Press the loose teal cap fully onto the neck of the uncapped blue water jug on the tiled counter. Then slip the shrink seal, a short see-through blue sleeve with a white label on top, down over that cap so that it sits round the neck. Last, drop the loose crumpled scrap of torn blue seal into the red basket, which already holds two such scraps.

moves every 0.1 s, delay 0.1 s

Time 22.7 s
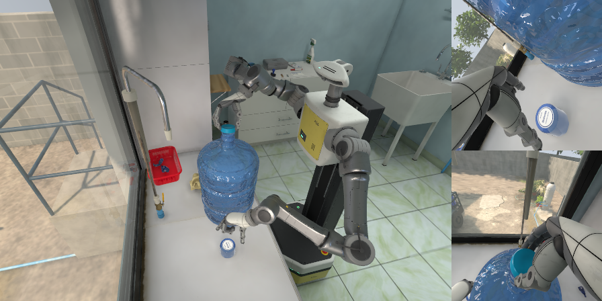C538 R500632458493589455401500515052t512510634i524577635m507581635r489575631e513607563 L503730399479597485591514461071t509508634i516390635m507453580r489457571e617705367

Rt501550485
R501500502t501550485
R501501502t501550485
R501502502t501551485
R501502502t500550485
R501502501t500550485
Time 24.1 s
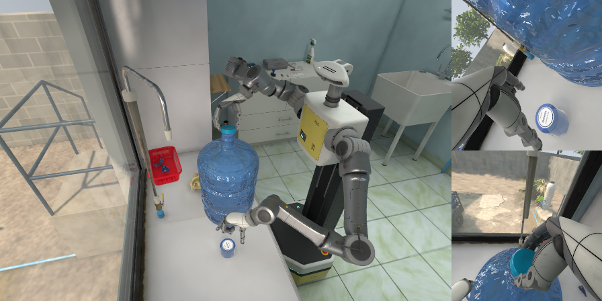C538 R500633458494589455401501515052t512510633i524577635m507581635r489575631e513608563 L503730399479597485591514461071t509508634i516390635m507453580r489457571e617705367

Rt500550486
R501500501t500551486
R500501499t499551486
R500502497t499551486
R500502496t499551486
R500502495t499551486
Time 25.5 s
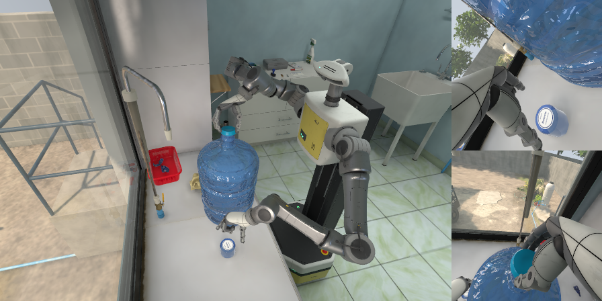C538 R500634456494592462401500515052t512509634i525575635m506579635r489574631e514606557 L504729399479597485591514461071t509508634i516390635m507453580r489457571e617705367

R500503495t505552485r500494499
R500504497t505552485
R500506499t505552485
R500506499t505552485r501493498
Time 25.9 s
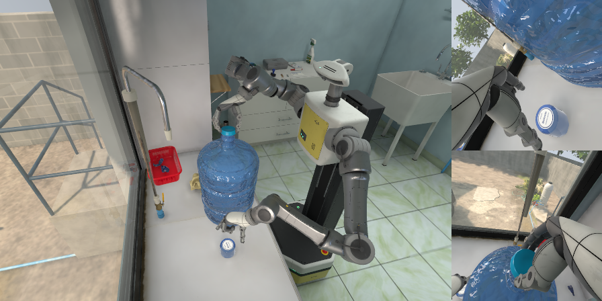C538 R500634456495594466401500515052t512509634i525575635m506579635r488574631e514605556 L504729399479597485591514461071t509508634i516390635m507453580r489457571e616705367

R500506499t505552485 L501500500
Rt505552485
Rt505552485
Rt505552485
R500505498502500499500t505552485
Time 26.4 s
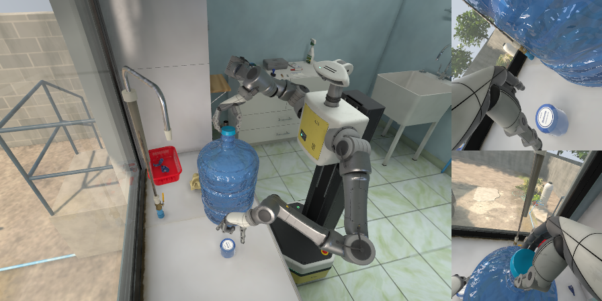C538 R500634456495594466401500515052t512509634i525575635m507579635r489574631e514605556 L504730399479597485591514461071t509508634i516390635m507453580r489457571e617705367

R500505498503500499500t505552485
R500504497505500499500t506552485
R501503497506500499500t506552485
R501503498505500499500t506552485
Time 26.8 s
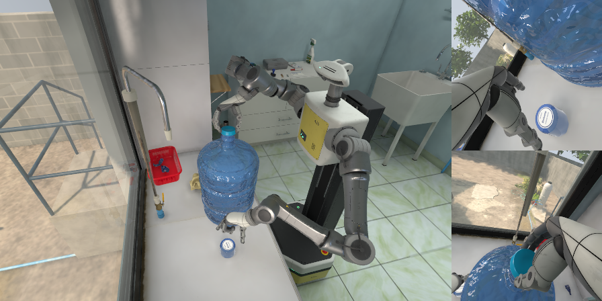C538 R500634456495595471401500515052t512509634i525575635m507579635r489574631e514604555 L504730399479597485591514461071t509508634i516390635m507453580r489457571e617705367

Rt506552485
Rt506552485
R501505499t506552485
R501507500t506552485
R501508500t506552485
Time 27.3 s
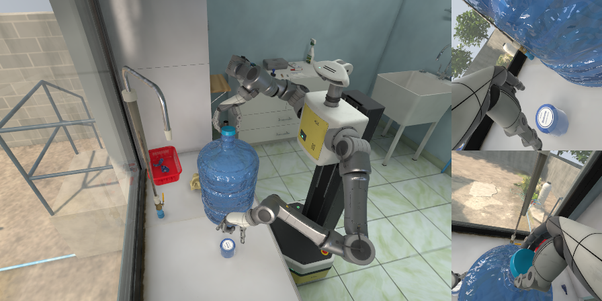C538 R500634456495596473401499515052t512509634i525575635m507580635r489574631e515603553 L504730399479597485591514461071t509508634i516390635m507453580r489457571e617705367

R501509500t506552485
Rt505552485
Rt505552485
Rt505552485m499484495
Rt505552485
R500508500t505552485
R500506500t505552485
R500505500502500499500t505552485
R500503500503500498500t505552485
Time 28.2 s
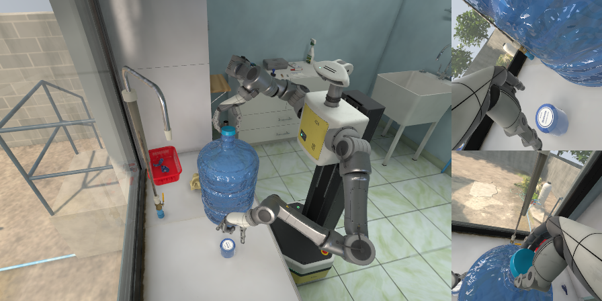C538 R500634456495596473401499515052t512509634i525575635m506579635r489574631e515603553 L504730399479597485591514461071t509508634i516390635m507453580r489457571e617705367

R500502499505500497500t505552485e503495492
R500502499506500497500t505552485e506490491
R500502499506500497500t505552485e507488491
R500499500506500498500t505552485
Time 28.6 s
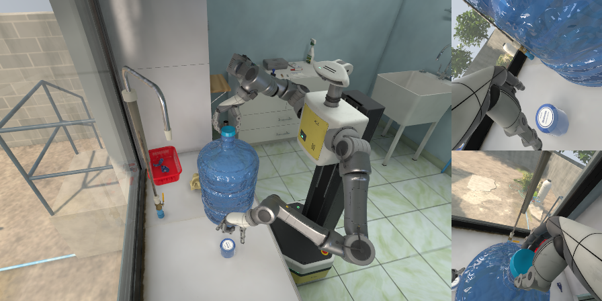C538 R499634456498598480401502515052t512509634i525575635m506579635r489574631e516601551 L504730399479597485591514461071t509508634i516390635m507453580r489457571e617705367

R501497501504500498500t505552485e506491493
R501497501t505552485
Rt505552485
Rt505552485
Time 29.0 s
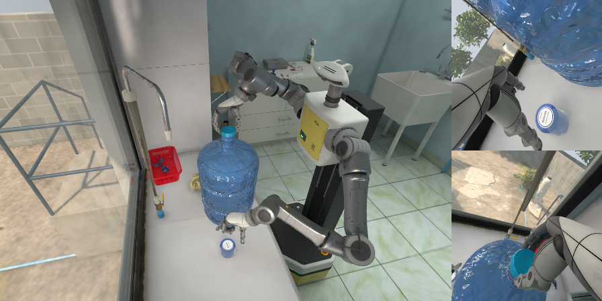C538 R499634456501599484401503515052t512509634i525575635m506580635r489574631e519597549 L504730399479597485591514461071t509508634i516390635m507453580r489457571e617705367

Rt505552485
R501499501t505552485
R501501502t505552485
R500504502t505552485
R500507501t505552485
R500509501t505552485
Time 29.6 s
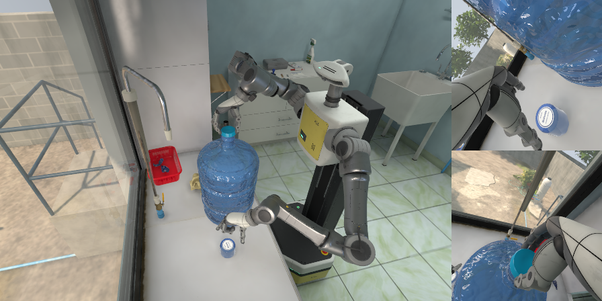C538 R499635456500599484401503515052t512509634i525575635m506580635r489574631e519598549 L504730399479597485591514461071t509508634i516390635m507453580r489457571e617705367

R500512501t505552485
R500514501t505552485r500494499
R500514501t505552485
R500512501t505552485
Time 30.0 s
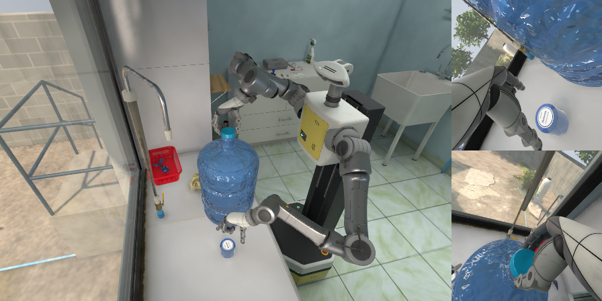C538 R499636456500599483401502515052t512509634i525575635m506579635r488573631e518599549 L504730399479597485591514461071t509508634i516390635m507453580r489457571e617705367

R500512501t505552486r500493498
R500512501501500499500t505552486
Rt505552486
Rt505552486r501494499
R500509501t505552486
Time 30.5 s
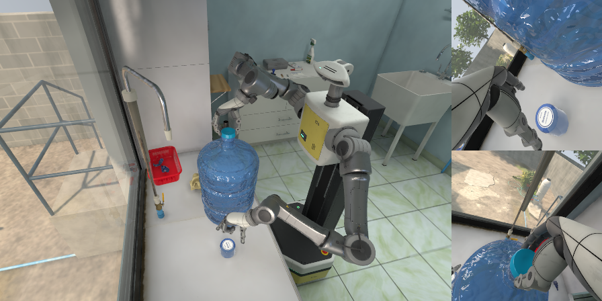C538 R499637456499599483401502515052t512509634i525574635m506579635r488573631e518599549 L504730399479597485591514461071t509508634i516390635m507453580r489457571e617705367

R500506501t505552486
R500503501t505552486
R500500501t505553486
R500498501t506553486 L500499501
Rt506553486r500493498
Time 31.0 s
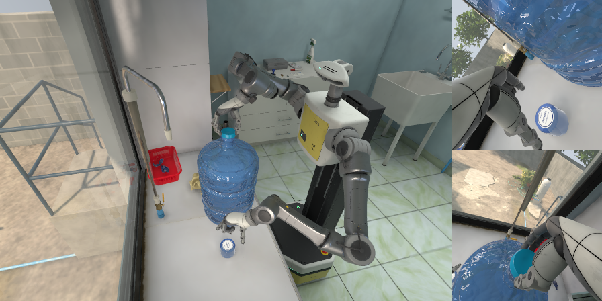C538 R499636456500599484401502515052t512509634i525574635m506579635r488573631e518599549 L504730399479597485591514461071t509508634i516390635m507453580r489457571e617705367

Rt506553486
Rt506553486
Rt506553486
Rt506553486 Lm500500501
Rt505553486 Li503499500m499499513r500501506
Rt505553486 Lt500501500i506499500m499490534r499498528
Rt505553486 Lt500502499i507498500m499460549r498476552
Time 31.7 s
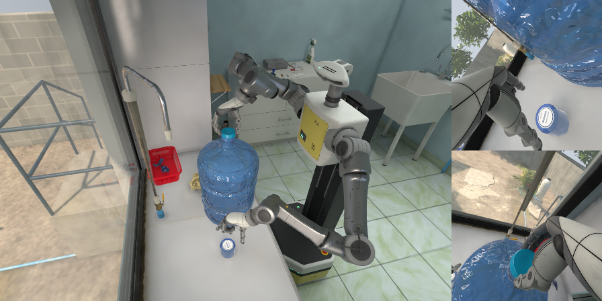C538 R499636456500599484401502515052t512508634i525574635m506579635r488573631e518598549 L504730399479597485591514461070t509508634i517389635m506453584r489457573e617705367

Rt505553486 Li505498500m501444540r498438551
Rt505553486 Lm501454518r500440529
Rt505553486 Lm501474502r501458505
Rt505553486 Lm500487499r501482498
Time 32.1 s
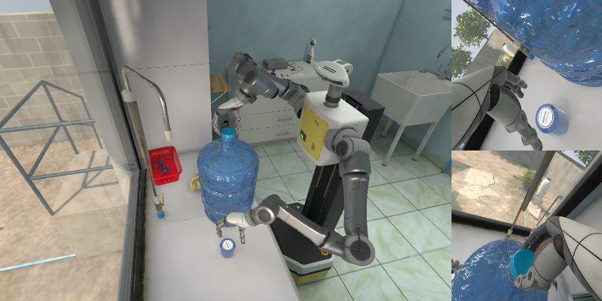C538 R499636456500599484401502515052t512508634i525574635m506579635r488573631e518598549 L504730399479597485591514461100t509510633i524388635m506400636r487405633e617705367

Rt505553486 Lr501492499
R501499501500500500500t505553486 Lt500501500
Rt505553486
Rt505553486
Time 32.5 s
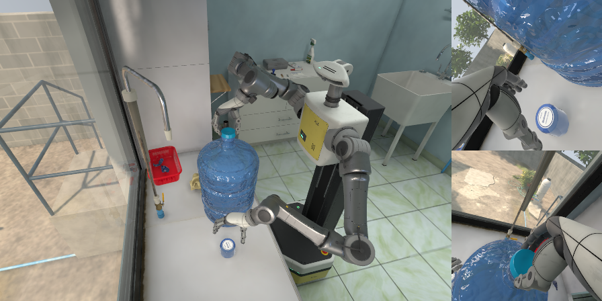C538 R499636456499599484401502515052t512509634i525574635m506579635r488573631e518598549 L503730399479597485591514461103t509510633i524388635m506388635r489387631e617705367

Rt505553485
Rt502533495i499485496m500490498r501496499 L501501501t501495501i500504501m500503500r500503500
Rt500506500i500497500m500498500r500499500 L500506501499502500500t500496501i500503501m500501500r500505500
Rt500499500i500501500m500501500r500501500 L500514501498505501500t500492502i500505501m500503500
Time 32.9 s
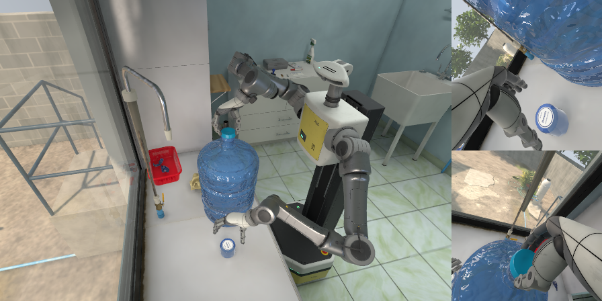C538 R499636456499599484401501515053t512508634i525575635m506579635r488573631e518598549 L504730399479597485591514460101t509507634i524390636m506389635r489389631e617705367

L499524500497508501500t500499500i500502500m500503500r500501500
Rt500501500i499501500m500501500r500501500 L499530500496510501500t500498500i501500500m500501500r500501500
R501499502500500499500t500501500i500501500m500501500r500501500 L498531500496509501500t500503499m500501500
R501496503t500497500i500504500m500504500r500504500 L498528501497506501500t500501500i501500500m500501500
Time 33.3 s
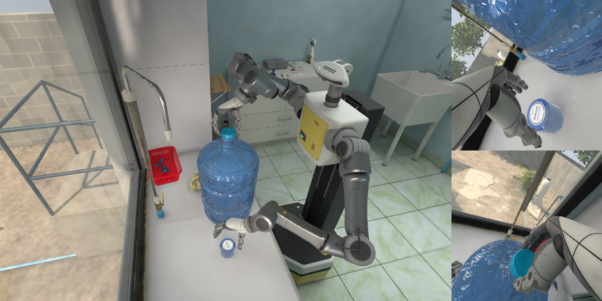C538 R499636456499599484401502515057t511505634i525577635m506581635r488575632e518598549 L503741399476596483585513449096t510504634i525392636m506391635r489392631e618706367

R502489504t500499500i500512500m500508500r500512499 L498523500t500496501i500504500m500503500
R502480506i500514500m500510500r501515500 L499516500t500500499i500501499m500501500
R502469509t500499500i500513500m501511500r501516500e511481507 L500510500t500501499i500499499r500499500
R500463516498497501500t499497500i500511500m501510500r500514500e514475517 L500505501t500502499i500500499m500503500r500502500
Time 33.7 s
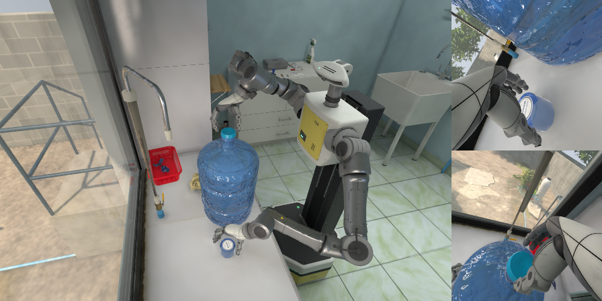C538 R499631457500599484401503515070t511504634i525590635m506590635r488588631e519597550 L502750398475595482583512446093t510503634i525394635m506393635r489392631e619709369

R496464526497493502500t500498500e509483532 Lt501497500i500505500m500505500r500505500
R490469537495489503500t500500501m500503500r500504500e501498546 Lt501494500i500506500m500505500
R483474546493486503500t500501500e496510558 Li500507500m500505500r500505500
R478478551492483503500t500501500e497517566 L500500501t501495500i500506500m500505500r500505500
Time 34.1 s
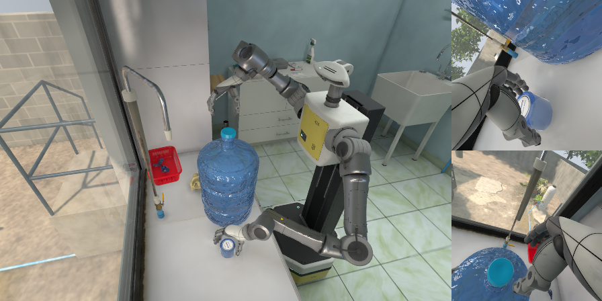C538 R497617467499598479400500504080t511502634i525598635m507598635r488599631e523590562 L502751398475595483583512446085t510500634i525399635m506398635r489397631e619710370

R477479553491482503500 Lt501494500i500506500m500505500r500505500
R479480553491482504500 Lt501494500i500506500m500505500r500505500
R481482552492482504500 Lt501495500i500506500m500505500r500505500
R483489549492483504500 Lt501495500i500506500m500505500r500505500
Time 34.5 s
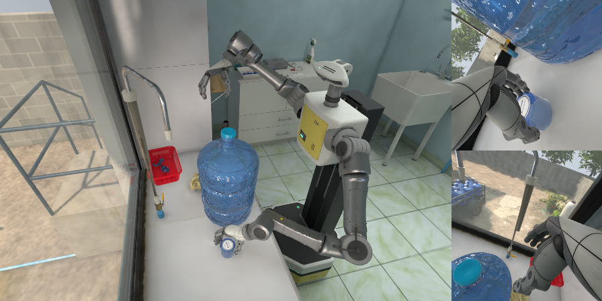C538 R488609488501595468403494478079t511503634i525598635m507598635r489599631e523598589 L501751398475595483583512446071t511493634i525407635m506405635r489403631e619710370

R488503543492484506500 Lt501495500i500506500m500505500r500505500
R495520537492485508500 Lt500499500i500501500m500505500r500505500
R502537530491487510500e519535550 Lt500495500i499502500m501500500r500507500
R507548524491488511500e524536550 Lt501490500i499504500m500501500
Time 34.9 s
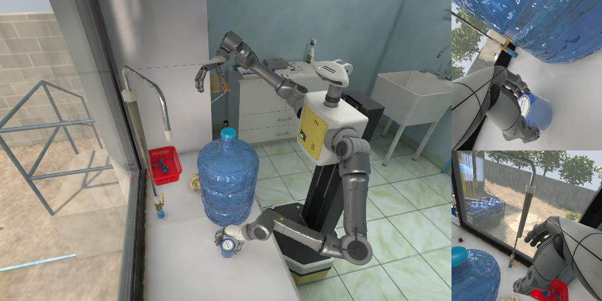C538 R483612504500591458411481458079t511503634i525598635m507598635r489599631e528610611 L501751398475595483583512446067t511493634i525410635m506409635r489410631e619710370

R510554521491488511500 Lt501485500i499506500
R511555521491488511500 Lt501487500m500503500
R511556521491489511500 Lt501487500i500508500m500504500
R511556521492489511500 Lt500488500
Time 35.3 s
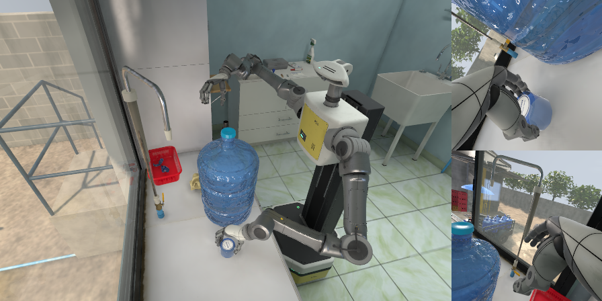C538 R486633513493584447424461448079t511503634i525598635m507598635r489599631e540624631 L501751398475595482583512446066t512491634i525410635m506407635r489412631e619710370

R510557520492488511500 Lt500487499
R510555519492488510500 Lt500487499
R509553518492488509500 Lt500487499
R509546516493490508500 Lt500487499m500504499
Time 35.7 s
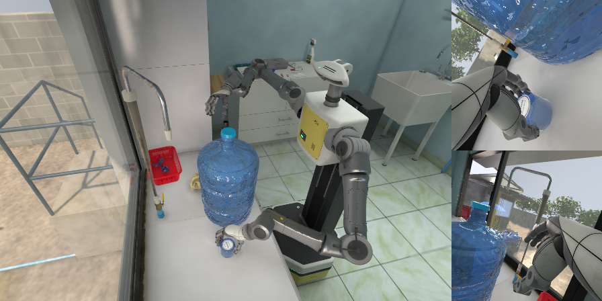C538 R490655521489576436441443442079t511503634i525598635m507598635r489599631e553635643 L501751398475595482583512446065t512491634i525410635m506408636r489412631e619710370

R507533511495493506500 Lt500487499
R505520506497496503500 Lt500487499
R503509502 L501499500t500487500
Lt500487500
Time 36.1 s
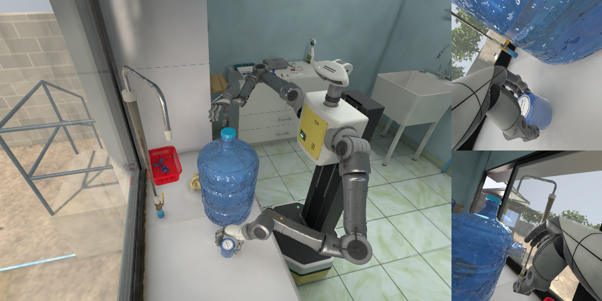C538 R492667525489571431451435441079t511503634i525598635m507598635r489599631e558645647 L501751398475595482583512446065t512491634i525410635m506408635r489412631e619710370

Lt500487500
Lt500487500
Lt500487499
Lt500487499
R502500498 L501499499t500487499
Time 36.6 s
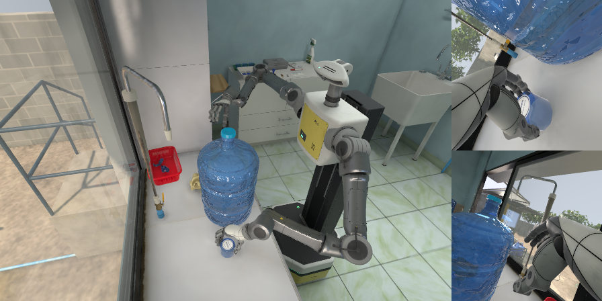C538 R492667525489571431451436441079t511503634i525598635m507598635r489599631e558645647 L501751398475595482583512446065t512491634i525410635m506408635r489412631e619710370

R502500497 L501500498t500487500
Lt500487500
Lt500487500
L501499500t500487499
Lt500487499
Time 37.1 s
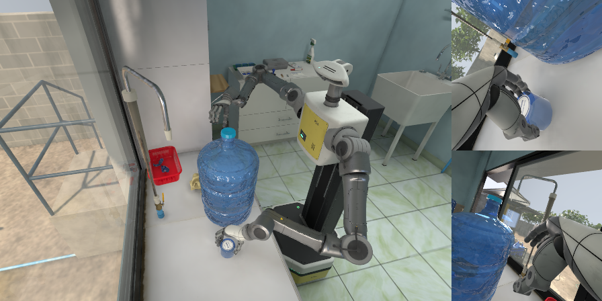C538 R492668524489571431451436441079t511503634i525598635m507598635r489599631e558646647 L501751398475595482583512446065t512491634i525410635m506408635r489413631e619710370

Ri500501500 Lt500487499
Rt499497500i500505500m500503500r500491499 Lt500487499
Rt499492500i500510500m500508500r499468489 Lt500487500
Rt498489499i500510500m500511500r500449465 Lt500487500
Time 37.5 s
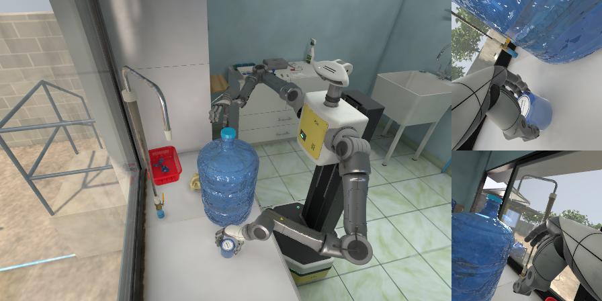C538 R492668524489571431451436441084t510501634i525602635m507600635r489593631e558646647 L501751398475595482583512446065t512491634i526410635m506408635r489413631e619710370

Rt499491499i500505500m500511500r500457450 Lt500487500
Ri501504500r502480455 Lt500487499
Lt500487499
Rt500499500 Lt500487499
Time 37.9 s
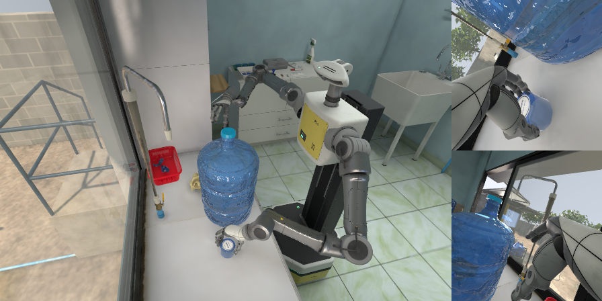C538 R492668524489571431451436441104t509490633i526611635m507613635r489543576e558646647 L501751398475595482583512446065t512491634i526410635m506408635r489413631e619710370

Rt500501501i500500501r500500498 Lt500487499
R501501501t501507501i500494501m500496500r500500499 L501496500t500487499
R501503502500502500500t502511501i500490501m500493500 L502491499t500487500
R499507504501505499500i500491500m500490500 L503481497t500487500
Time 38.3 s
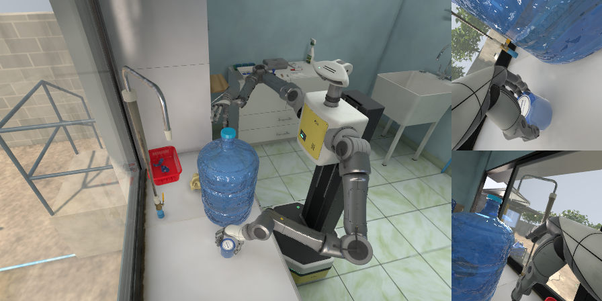C538 R492668525489571431451436441099t509493634i526607637m507610635r489543572e558646647 L501750398475595482583512446065t512491634i526410635m506408635r489413631e619709370

R498512506501508499500t501506500i500495498m500489500 L504471496t500487500
R496516508502510499500i500495499m500489500 L503460496500501500500t500487499
R495518510502511498500t500502499i500493500m500489500 L502455498500502500500t500487499
R494518510502511498500t501506500i500491500m500490500 L498450500500503500500t500487499
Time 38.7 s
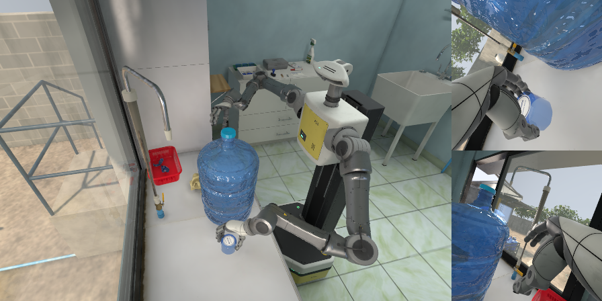C538 R490674527483573434443438446079t511502634i526598635m507596635r489543572e560657648 L503738396474595482583512446065t512491634i526410635m506408635r489413631e619704366

R494519510502512498500t501509500i500490500m500490500 L495447503501503499500t500487499
R494519510503512499500t502510500i500496500m500495500 L492445505501504500500t500487499
R495519510503512499500t502509500i500495500m500496500 L490444506500505500500t500487499
R495519510502512498500t500501500i500498500 L490444507500505500500t500487499e475473494
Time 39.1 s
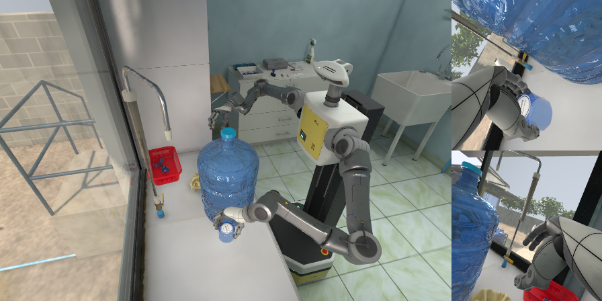C538 R487682532474576440433441455059t512512634i526588636m507586635r489543572e563671648 L500716398473595484580513441065t512491634i526410635m506408635r489413631e613691360

R495519510502512498500t500504499i500494499m500495499r500500498 L490444508500505500500t500487499
R494519510503512498500t500501500i500498500m501500500r500501500 L490444507501505500500t500487500
R494518509503512498500t500502500m501500500 L490444507501504500500t500487500
R494519509503512498500t500501500m500502500r500500501e501522492 L490445507500504500500t500487500
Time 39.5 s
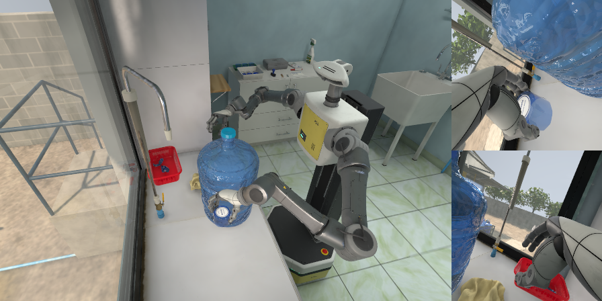C538 R484690536467578447424445465052t513516634i526584635m507583635r489544571e565683645 L495693401473595486576512436065t512491634i526411635m506408635r489413631e604679358

R494519509503512498500 L490444507500505500500t500487499
R494519510503511499500t500501500 L490444507500505500500t500487499i499507499
R494519510502511499500 L491444507500505500500t500487499
R494519510502512498500 L491444507500505500500t500487499
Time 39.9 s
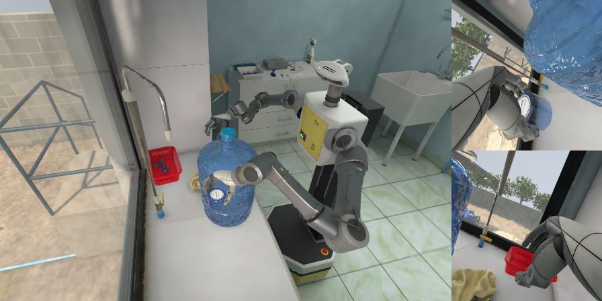C538 R481698541461581456418448476052t513517634i526584636m507585635r489543572e567692642 L491671404472595488571512431065t512491634i525411635m506408635r489413631e593667358

R495519509503512498500 L490444507500505500500t500487499i499507500m500503500
R494519509503512498500 L490445509500504500500t500487499
R494519509503512498500 L492447511500505500500t500487499
R494519509503512498500 L495452517500505501500t500487500m500504500
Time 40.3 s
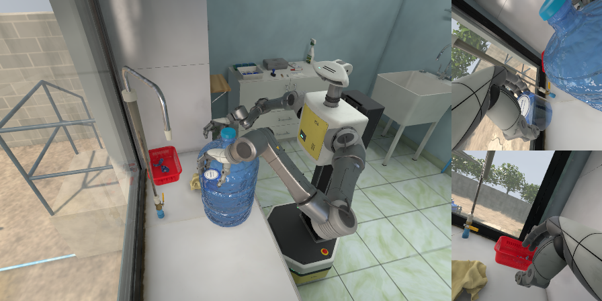C538 R478706545457584466413451489052t513517634i526584636m507585635r489543572e568701637 L486649407472595489567512426065t512491634i525410635m506408635r489413631e582655362

R494518509503512498500 L499459524500506501500t500487500
R494519509503512498500e497515487 L503465532500507500500t500487500
R494519509502512498500 L506470538500508500500t500487499
R493519510502512498500 L508474542500508501500t500487499
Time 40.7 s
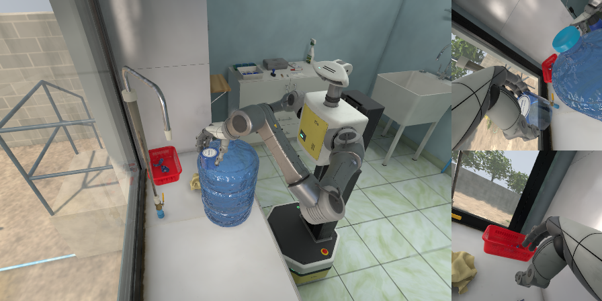C538 R475715549455586476411454502052t513517634i526584636m507585635r489543572e567708632 L486632418471595492559512420065t512491634i525410635m506408636r489413631e572644368

R493519510503512498500 L509475544501508501500t500487499
R493518509503512498500 L509475543501508500500t500487499
R494518509503512498500 L508475543500508500500t500487499
R494518509503511498500 L508476541500508500500t500487499
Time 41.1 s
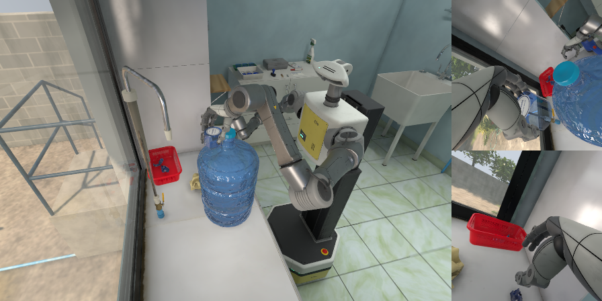C538 R471723554454588487411456516052t513517634i526584636m507585635r489543572e567715626 L489622436470595496550512414065t512491634i525410635m506408636r489413631e564638374

R494517508503510499500 L508477539500508500500t500487499
R495513506502508499500e495507489 L507482530501506500500t500487499
R497509504501506499500e495504493 L505488520501504500500t500487499
R499504502 L503493510t499487499
